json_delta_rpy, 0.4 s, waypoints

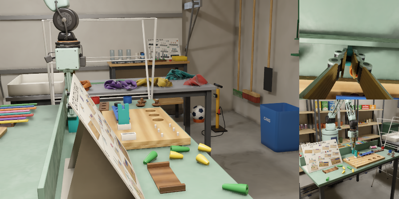R 740 -64 86, 0 1 -100, 9 100 1, 13. Base. Camera 782 -1412 396, 18 96 -20, 98 -19 -2

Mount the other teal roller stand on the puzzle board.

{"arm": {"position": {"x": 95.4, "y": -115.7, "z": 47.7}, "rotation": {"roll": -0.1, "pitch": 0.0, "yaw": 2.5}, "grip": 0.00}}
